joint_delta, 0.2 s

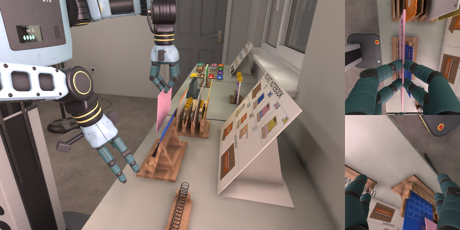R joints 73 56 -105 131 -131 57 127, 366 -105 111, 25 28 -93, -75 66 0, 112, tips 19 -66 131, 19 66 131, -19 66 131, -19 -66 131. L joints 101 42 -103 113 -87 84 70, 427 139 237, 1 5 -100, 100 1 1, 0, tips 19 6 130, 19 -5 129, -19 -5 130, -19 6 131. Torso joints 738. Base. Camera 603 -532 434, -20 90 -39, 97 23 1

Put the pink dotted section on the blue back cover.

R500500500500500499500500i500500500m500500500r500500500 L476376508413504501538501t500474483i500535471m500534472r500463469
